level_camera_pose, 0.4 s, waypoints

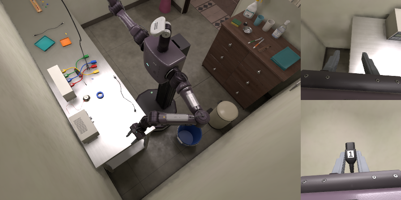R -510 738 1033, -80 -20 -56, -58 0 82, 25. L -56 1344 319, -53 76 -37, -58 0 82, 52. Base. Camera 2400, 6 91 42, 100 -6 0
R373685508420480444442500582025 L486836330447576463442500582052 B500500500

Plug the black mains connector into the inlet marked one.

R377721499418506442442500582000
